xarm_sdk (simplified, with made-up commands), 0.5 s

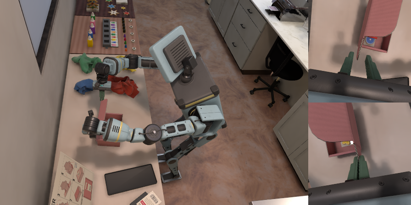R 613 -102 177, 7 38 -92, 98 -21 -1, 2. L 673 176 204, -9 -37 -93, -98 20 1, 30. Base. Camera 673 952 1382, -25 -61 -75, -97 23 13
right.set_servo_cartesian([612.6, -101.8, 176.8, -179.1, -22.4, 77.5])
right.set_gripper_position(14)
left.set_servo_cartesian([672.9, 176.0, 204.3, 179.3, -22.1, -101.3])
left.set_gripper_position(231)
base.move(0.0, 0.0, 0.0)

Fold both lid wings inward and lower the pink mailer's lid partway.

right.set_servo_cartesian([612.9, -101.9, 175.8, -179.0, -22.4, 77.5])
right.set_gripper_position(34)
left.set_servo_cartesian([674.4, 164.4, 176.8, 179.6, -22.0, -102.1])
left.set_gripper_position(159)
base.move(0.0, 0.1, 0.0)
